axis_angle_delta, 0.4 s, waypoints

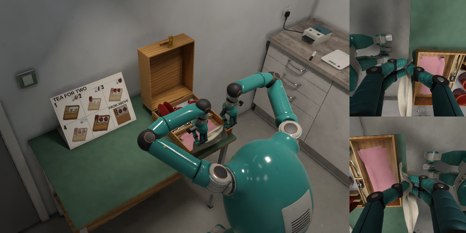R 361 -97 192, 0 0 -100, -100 -1 0, 0, tips 0 -5 141, 12 10 146, -12 9 145. L 358 101 188, 1 1 -100, 100 -1 1, 0, tips 0 6 142, 12 -10 145, -12 -9 145. Base. Camera -436 894 1446, 56 -45 -70, -59 -81 5

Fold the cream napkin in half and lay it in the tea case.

right position: -0.1 0.1 0.0; thumb: 0.0 1.7 -1.0; index: 0.0 -1.9 -0.9; middle: 0.0 -1.8 -0.9
left position: 0.0 0.1 0.0; thumb: 0.0 -1.8 -1.0; index: 0.0 1.7 -0.8; middle: 0.0 1.7 -0.8
base: 0.6 -4.8 0.4
